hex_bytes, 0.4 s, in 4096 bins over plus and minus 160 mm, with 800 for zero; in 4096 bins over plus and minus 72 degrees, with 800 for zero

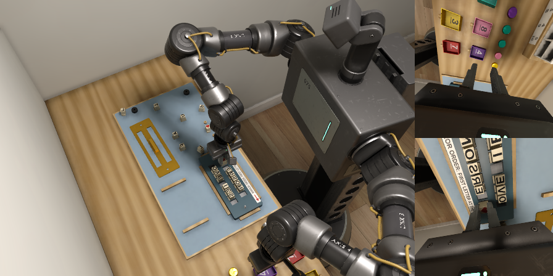R 44 1183 673, 0 100 0, -88 0 -48, 16. L 150 1063 277, 0 100 0, -89 0 -47, 31. Base. Camera 2061, -1 84 54, 100 1 0

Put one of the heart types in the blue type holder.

7F7803894800800800FFF800800800800800800B85800800800
